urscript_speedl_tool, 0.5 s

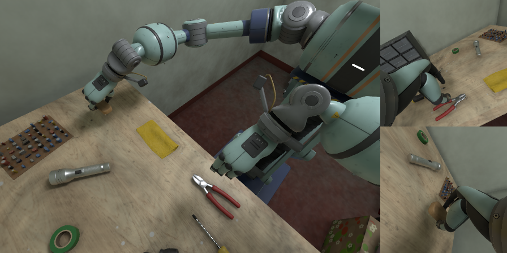R -272 499 411, -32 91 26, -65 -1 -76, 18, tips 15 24 124, 16 69 125, 6 44 63, -10 42 56. L 113 394 167, -13 98 13, 70 0 71, 18, tips 15 -24 124, 15 -70 125, 6 -44 74, -10 -40 66. Camera 583, 8 83 56, 100 -9 0

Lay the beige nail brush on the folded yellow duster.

speedl(in_tool([0.179, -0.061, -0.083, 0.02, 0.00, 0.07]), a=5) # right
rq_move(247) # right
set_thumb([0.000, 0.000, 0.000]) # right
set_index([0.000, 0.000, 0.000]) # right
set_middle([0.000, 0.000, 0.000]) # right
set_ring([0.000, 0.000, 0.000]) # right
speedl(in_tool([0.000, 0.000, 0.000, 0.00, 0.00, 0.00]), a=5) # left
rq_move(208) # left
set_thumb([0.000, 0.000, 0.000]) # left
set_index([0.000, 0.000, 0.000]) # left
set_middle([0.000, 0.000, 0.000]) # left
set_ring([0.000, 0.000, 0.000]) # left
